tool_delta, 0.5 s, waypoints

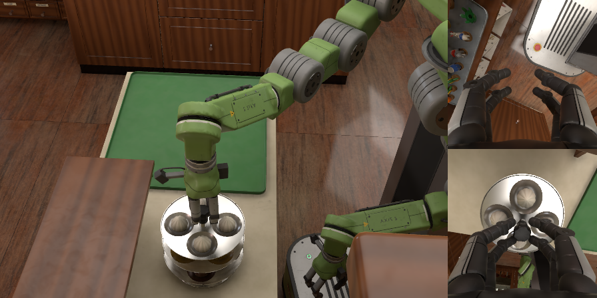R -40 883 699, 0 100 0, -16 0 99, 20, tips 18 -18 147, 18 18 147, -18 18 147, -18 -18 147. L 287 1294 767, 0 100 0, 90 0 44, 39, tips 18 27 147, 18 -27 147, -18 -27 147, -18 27 147. Base. Camera 1889, 0 71 71, 100 -1 0

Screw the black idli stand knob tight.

R500500500500500480492t500505500i500495500m500495500r500505500 L500500500500500500501t500500500i500499500m500499500r500500500 B500500500
